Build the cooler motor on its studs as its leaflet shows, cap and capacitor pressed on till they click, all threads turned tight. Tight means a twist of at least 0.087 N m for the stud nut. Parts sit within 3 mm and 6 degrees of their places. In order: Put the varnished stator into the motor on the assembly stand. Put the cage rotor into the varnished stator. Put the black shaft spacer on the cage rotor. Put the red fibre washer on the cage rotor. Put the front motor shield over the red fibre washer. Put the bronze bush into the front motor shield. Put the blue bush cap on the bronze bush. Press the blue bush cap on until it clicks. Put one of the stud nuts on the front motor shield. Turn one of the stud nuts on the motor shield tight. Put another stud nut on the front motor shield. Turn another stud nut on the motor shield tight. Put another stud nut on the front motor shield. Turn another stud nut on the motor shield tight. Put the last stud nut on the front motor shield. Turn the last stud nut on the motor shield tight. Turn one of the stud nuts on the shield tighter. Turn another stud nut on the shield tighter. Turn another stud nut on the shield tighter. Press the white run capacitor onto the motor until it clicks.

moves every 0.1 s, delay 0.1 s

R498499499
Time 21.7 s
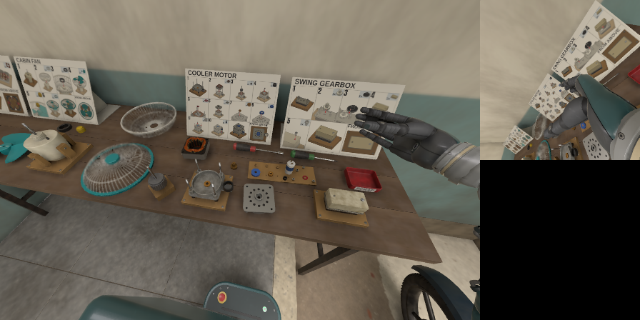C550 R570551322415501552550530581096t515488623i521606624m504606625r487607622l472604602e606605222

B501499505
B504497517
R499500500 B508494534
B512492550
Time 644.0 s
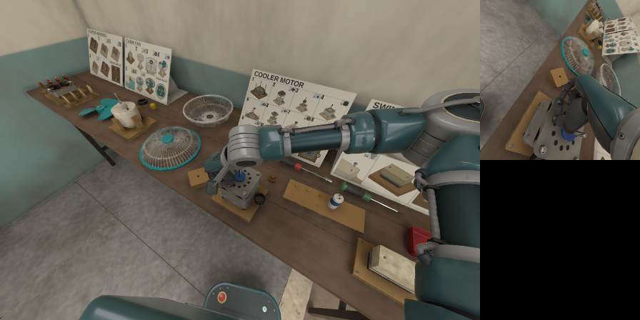C550 R488609321514599503414511550006t518532605i518563608m507544565r490542557l478541551e581538295

R497499500495461500500m500500502l501499502e497529505
R497500499494457499500i500499500m500500503r500500503l501499504e492544508
R498501499494453499500t500499501m500500505r500500504
R498501499494449499500m500500505r500500504
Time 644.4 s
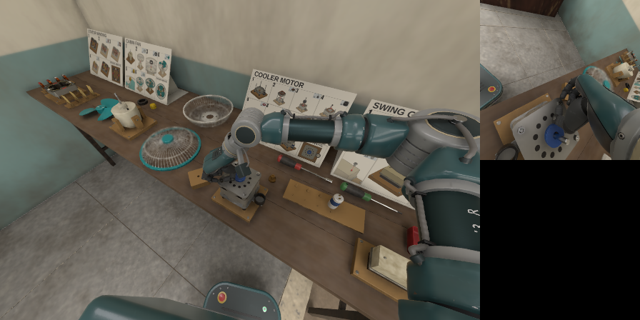C550 R488609321514599503401514493006t518532605i518564608m507544568r490541559l478540554e580549296

R498500499494446499500m499500504l500500502
R498500498493445499500r500500502e454509515
R498500498493444498500r500500502l500500502e449496514
R498501498494444498500m500500501
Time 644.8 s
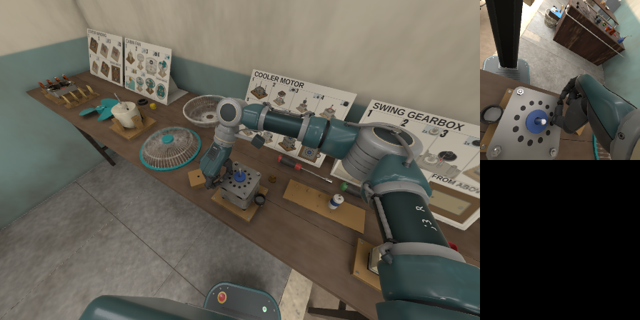C550 R488609321512599503435510425007t518532606i518563608m506544573r490541563l478540557e565557302

R499501498494444498500i500499500r500499501l500500502e447496508
R500500498494444498500r500499501
R500500498495448497500e458493502
R500501499497467497500l501499501
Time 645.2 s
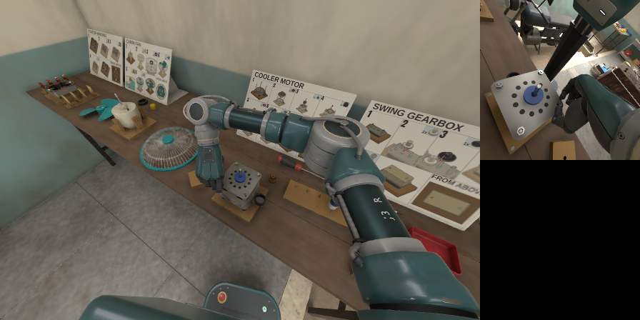C550 R488610320511599502511501401007t518531606i518563608m506544574r490541565l478540559e545556305

Rr500500501
R501500500501498499500
hold
Rt500503500i501497500
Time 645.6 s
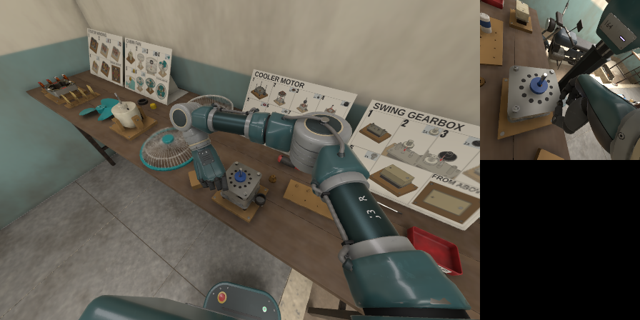C550 R488609320512599502539497408007t518531606i518563608m506544574r490540566l479539560e539554306

Rt500505500i501495500
R500500499500501500500i501495500
R500500499500505500500i500495500
R500500499501511500500t500497500i500499500
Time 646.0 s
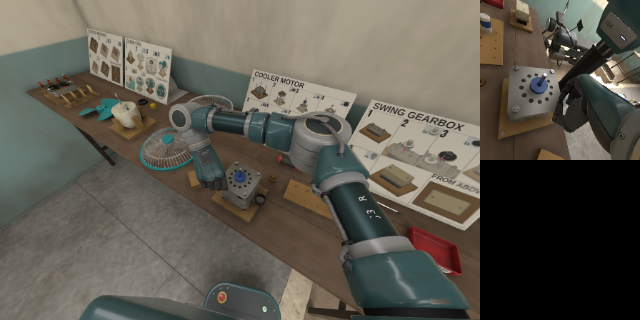C550 R487609320513599503539498408001t518535607i519559608m506544574r490540566l479539560e539554306

R500499500504528501500t500502498i500495497m500500499r500500499l500501499e519502500
R500499501506545501500t501508495i502491494m500500497r500500497l500500497
R501499501507554502500t502513493i503487492l501500497e544502497
R501499501507556502500t502511494m500500497r500500497l501500497
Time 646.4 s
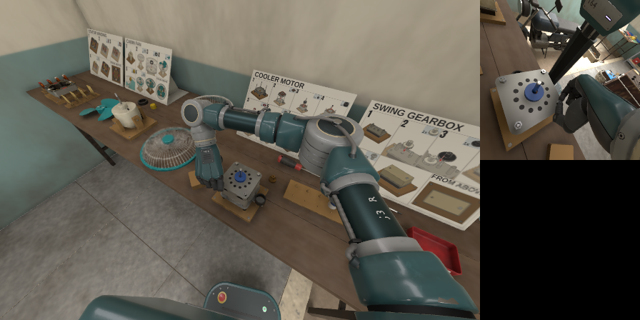C550 R487610320513599503501503400000t517535606i519557608m506544573r490540565l479539559e547555306

R501498500507556502500t502512494i503487492m500500497r500500497l501501497e553495490
R501498500507556501500m500500497
R501498500507556501500t501512494m500500497r500500497l500500498
R501498500507555502500i503487492m500500497r500500497l500500498e544486483
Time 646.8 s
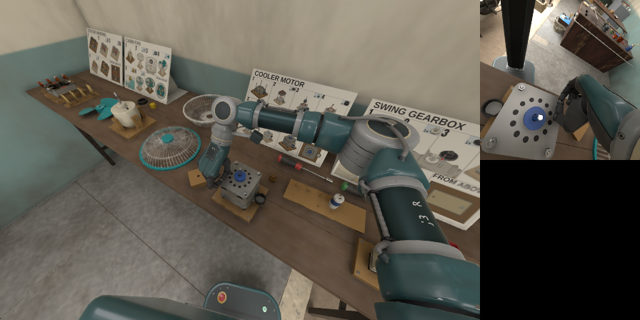C550 R488609321514599503428512432000t518537605i519556608m506544569r491540561l479540555e567553302

R500498499507550502500e533475485
R500499499506544502500i503485490m500500497r499501497l500501498e521468488
R500500499506541501500
R500500499506539500500e505475494
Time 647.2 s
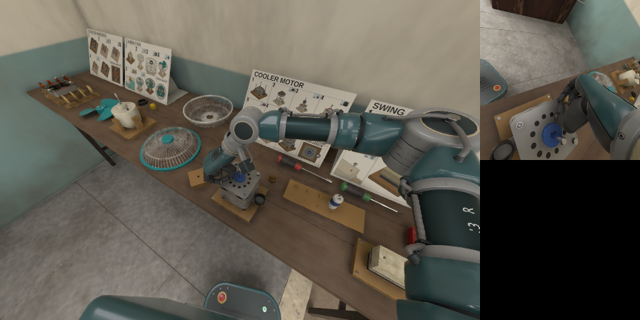C550 R488609321513599502401513498000t516537606i518556609m506544565r490540558l479540553e580544296

R500500498505538500500t503513493i502484489m500501498r500501499l500501499e505497497
R500501497505539500500e504523501
R500501497507544500500e497538506
R500501498507550500500i502484489r500502499
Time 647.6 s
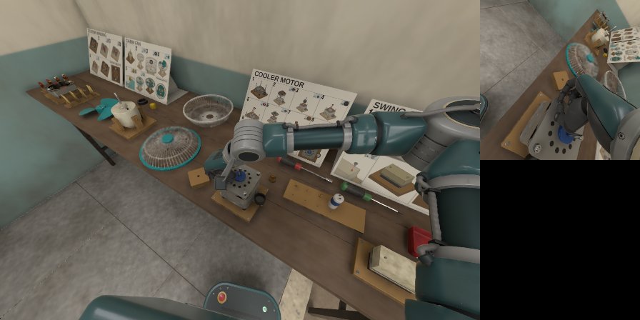C550 R488608321513599502416510553000t516537606i520556609m506545563r490542556l478541551e583542295

R500501498507554500500
R500501498508555499500
R500500498508556499500t504512494e449504519
R500500498507556499500
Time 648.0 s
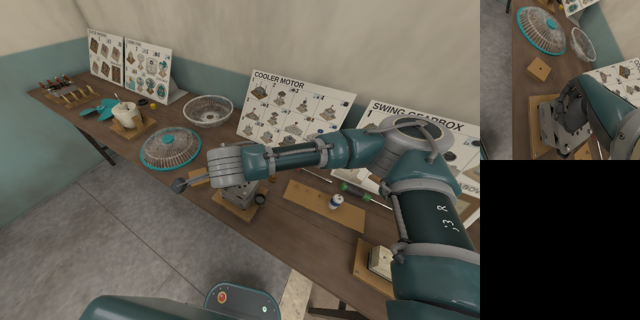C550 R488609320512599502475501597000t516538605i519557610m506545562r490543556l478542551e572552300

R500500499507556499500
R500500498507551499500
R500499498505531499500
hold
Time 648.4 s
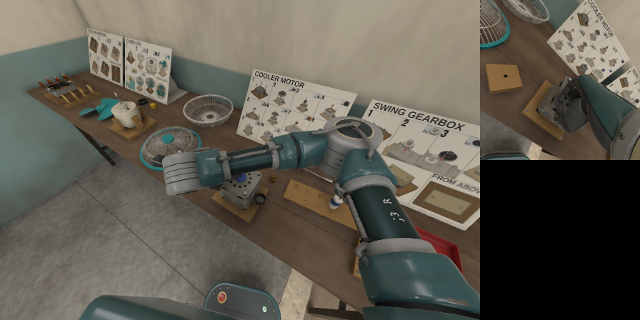C550 R489609320512599502552493585000t516537605i519556609m506545562r490543556l478542551e551554305

hold
Rt504512495i503485489
R500500499500496499500t502506498i502492495
R500500499499489499500t499500500i500499500
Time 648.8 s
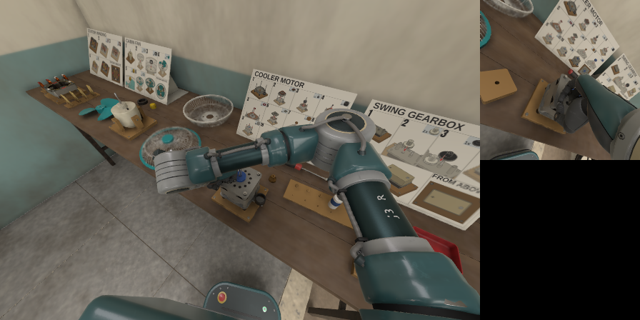C550 R488609320512599502559491580000t516537605i519556609m506545562r490543556l478542551e548552305

R500501500496472499500t499499500i499501500e518474497
R500502500494455498500t499498500i499501500
R500501499493446498500t500498500i500502500e545475489
R499501499493444499500t500497500i500503500
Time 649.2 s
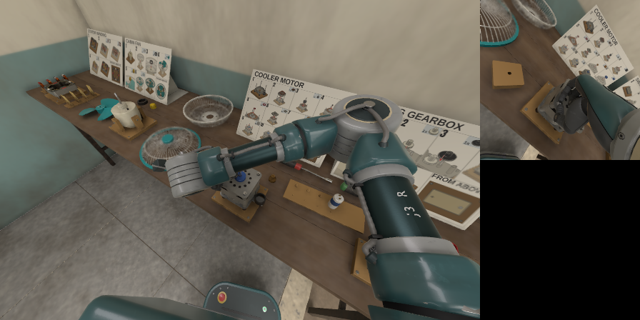C550 R489609321513599502525494597001t516535606i518558609m506545562r490543556l478542551e556544304

R498501499493444500500t501494500i499507499m500499505r500499502l501498502e551492483
R498501499493444500500t501496501m500498507r500498506l501498506
R498501500494449500500t501499501m500498508r500498504
R498500500494455500500t501502500m500500506r500497504l500499503
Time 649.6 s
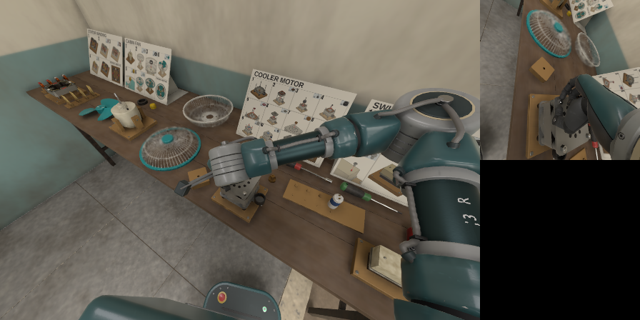C550 R488609321514599502447505585008t517530606i518563607m506543567r490542558l479540553e575539298

R498500500495459500500m500501504r500498504l500500502
R497500501495461500500t500501500m500501503l500500502
R498500501495462500500
R497500500495461500500i500500501r500501502l500500502
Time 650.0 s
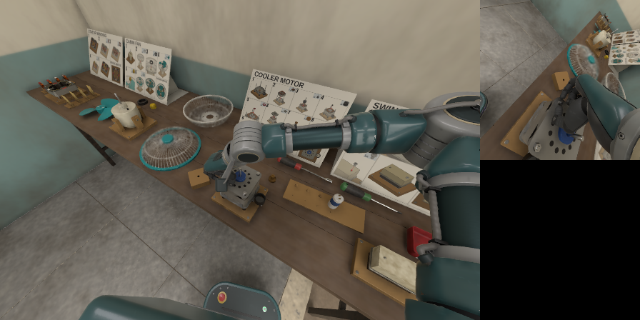C550 R488609321514599503408512538007t517532606i518564607m506543573r490539564l479539558e582539295

R498500499495458500500i500499501e492534507
R498500499495454499500i500498501
R499500499494450499500i500498500
R498499499494446499500i500498499
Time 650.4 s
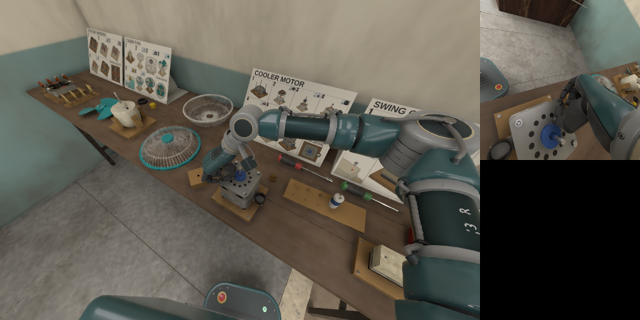C550 R488608321513599503404514477007t517532606i518564609m506543574r490540566l478539560e578549297

R498500498493445499500e455510515
R499501498493444498500i500498499
R499501498494444498500
R498501498494444498500e447500508
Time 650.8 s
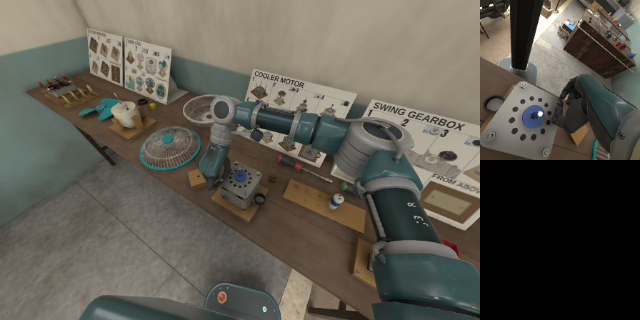C550 R488609320512599503450509414006t517532606i518563608m506543574r490540566l478539560e560555303

R499500498494444498500
R500500498494447498500e459493502
R500500498496465498500
R500499499499486498500
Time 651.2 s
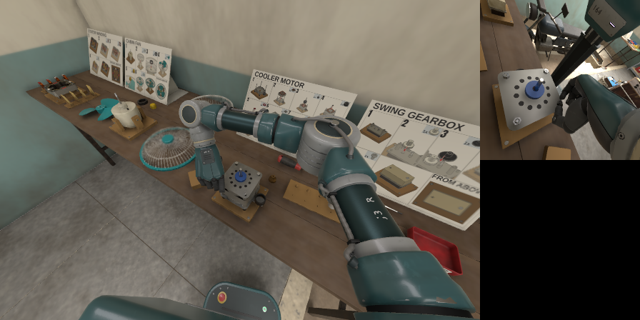C550 R488609320511599502527499404006t517532606i518563608m506543574r490540566l478539560e542555306

R501500500501497499500
hold
Rt500501500i500498500
Rt500504500i500495500
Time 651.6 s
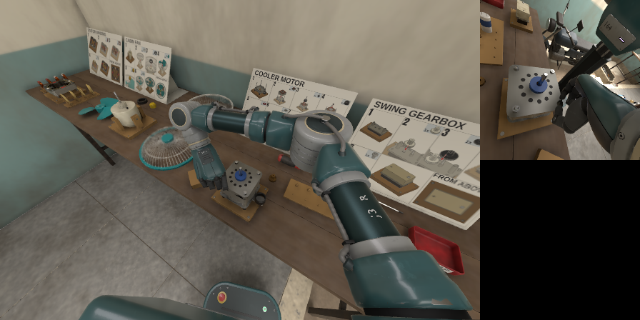C550 R488608320512599502539497408006t517532606i518562608m506543574r490540566l478539560e539553306

R500499499501501500500
R500499499501505500500i501495500
R500500499501510500500t501498500i501495500
R500500500503526501500t501502498i501496498m500500499l500500499e517503500
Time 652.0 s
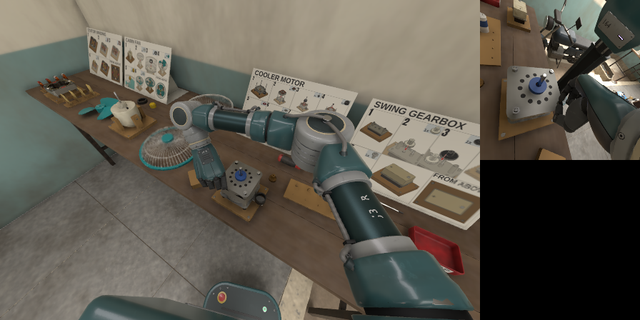C550 R488608320512599503535498406001t517535607i518558609m506543574r490540566l478539560e540553306

R500500501506544501500t501507496i501493495m500500497r500500497l501500497
R500500501507553501500t501512493i502489492e544502496
R501499501507556502500t501512493m500500497r500500497
R500498501507556502500t502513494i502488493m500500497r500500497l501500498e552498490
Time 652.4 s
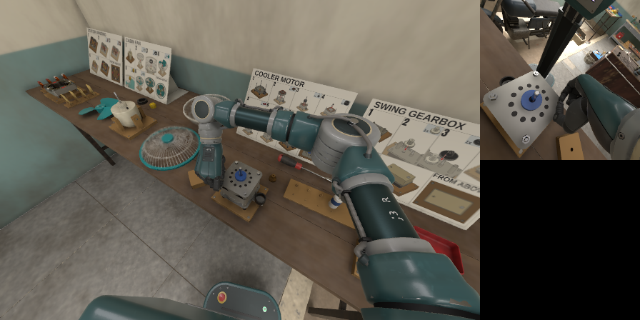C550 R488609320513599504473507404000t517536605i519556607m506544571r490540563l479539557e551554305

R500498500507556502500t503512495m500500497l500500498
R500499500507556502500i502487492m500500497r500500497l500500498e549489485
R501499499507556502500i499487491m500500497r500500497l500500498
R500499499506551502500t504512494m500500497l500501498e533476485
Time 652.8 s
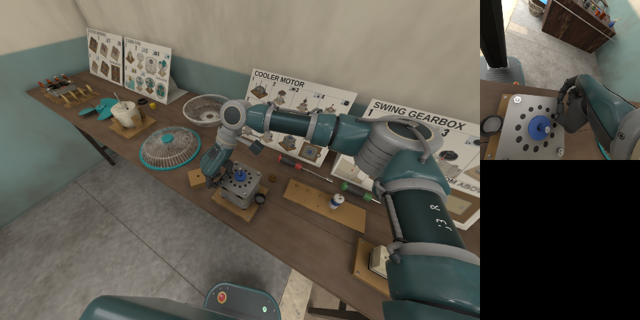C550 R488608321514599503412514455000t516537605i520556608m506544567r491540560l479539555e571552300

R499500500506545502500m500500497r500501498l500501498e520467488
R499500500506541501500i501486491r499501498l500501498
R500500499505538501500t504510496i500488493m500501498
R500501499504537501500t504509496i500489493r499501499l500501499e503487496
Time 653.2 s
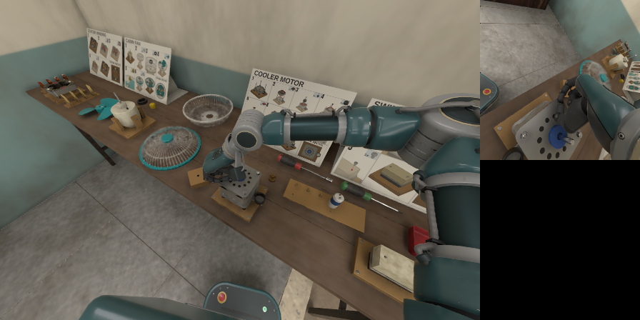C550 R488608321513599503403512519000t515537605i520556609m506544564r490541557l479540552e581539295

R500502499505538500500t505508496i501490493l500501499e502511501
R500502499506543499500t504510495i501488491r500502499e497536507
R500501499506548500500t504512494i500486490e487539511
R501501499507553500500
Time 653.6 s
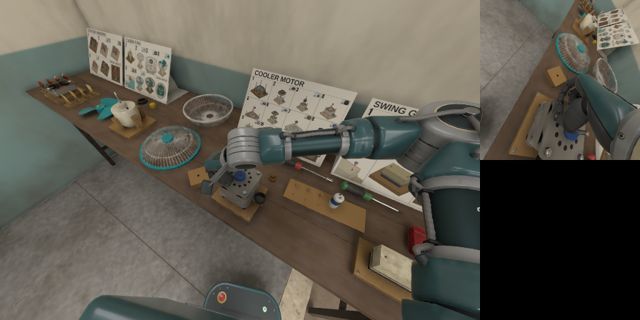C550 R488608321512599502429507570000t517537606i520556609m506545563r490542556l478542551e581542295

R501501500507556499500
R502501500507557499500i502486489e448502518
R502501499507557499500e445497516
R503501499506556499500t502513494i502486490e447503512
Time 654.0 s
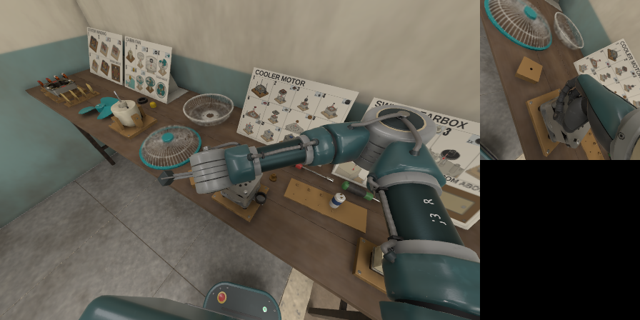C550 R488607320511599503501497600000t518538606i520554608m506545563r490543556l478542551e567548302

R504500499506554499500t501513493i502486491
R505499498504537498500
Rt500512493i502488492e484492501
Re495490500
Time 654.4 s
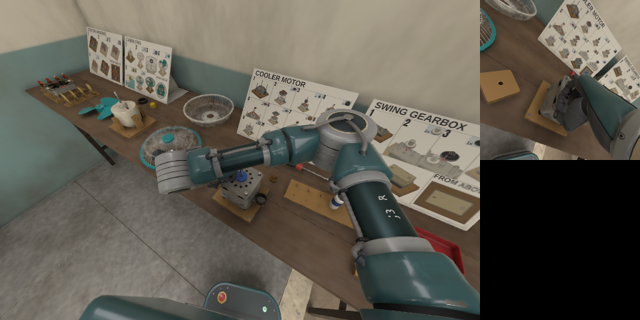C550 R488609320511599504559490580000t519540605i520551607m506545563r490543556l478542551e550552305

hold
hold
R504499496498497499500t500511494i501490493
R504499496497490498500t500504498i500496498
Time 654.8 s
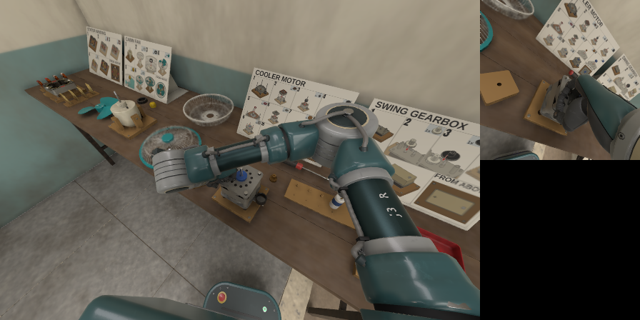C550 R488608320512599504559490580000t519540606i520551608m506545563r490543556l478542551e548549305

R504499496495472498500t500499500i500501500e521481497
R504499497493454498500t500498500e537473493
R505499497493445498500t499497500i500502500e550479489
R504500498492443497500i500502500e553486485
